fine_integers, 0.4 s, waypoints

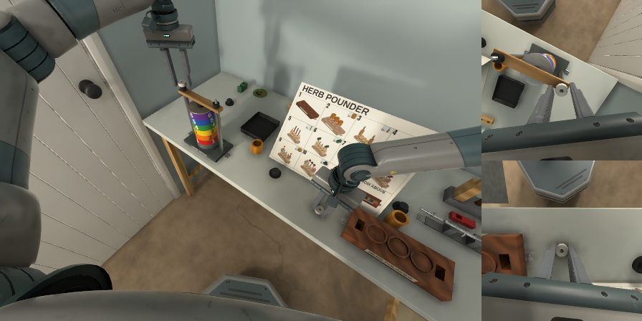R 432 -212 15, 0 0 -100, 62 79 0, 26. L 717 299 262, 0 0 -100, -8 100 0, 37. Base. Head 8 52. Camera 130 11 625, 61 9 -79, 14 -99 0
43151,-21224,1534,-10220,-29700,4,2584,71703,29878,26225,1279,-31362,-28,3727,0,0,0,1413,9078

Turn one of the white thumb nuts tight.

43163,-21228,1531,-10220,-29699,4,2092,71735,29889,26201,16529,-26724,-13,3727,-9,5,0,1411,9074
